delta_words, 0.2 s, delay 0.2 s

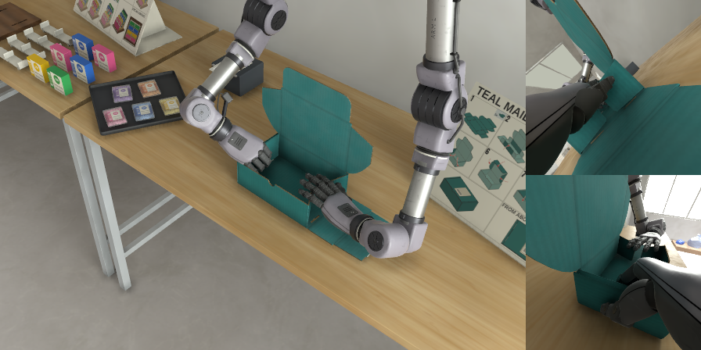R -1 1063 1243, 35 87 34, 77 -6 -64, 4, tips 22 38 124, 21 57 124, 5 56 125, -11 55 122, -31 62 109. L 156 1103 1068, -43 80 42, 39 59 -71, 29, tips 56 -104 74, 30 -143 97, 5 -154 102, -20 -145 98, -44 -123 84. Base. Camera 1915, 0 67 74, 100 0 0

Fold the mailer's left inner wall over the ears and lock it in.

R right 5 down 13 away 5 tipaway 2 cw 1 tipright 1 close 4t496518493i499493497m500496499r500496498l500499500 L right 7 down 16 away 7 tipnear 2 tipright 2 close 15t497499500i498511511m500500500r500501500l503509509 B500500500
